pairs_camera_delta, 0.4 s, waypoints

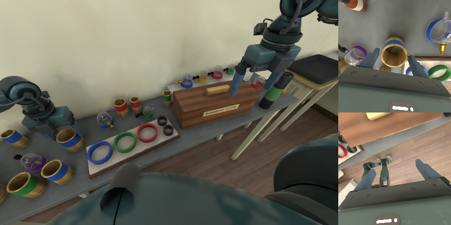R 243 -71 392, 0 68 73, 97 -18 17, 110. L -379 84 491, 0 68 74, 96 -20 18, 81. Base. Camera 493, 0 -68 -74

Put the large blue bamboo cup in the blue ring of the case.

R: position x=+0 y=+0 z=+0 rotation rx=+0.0 ry=+0.0 rz=-0.1 | L: position x=+0 y=+0 z=+0 grip=-20 | base forward=+0 left=+0 turn_left=+0.0
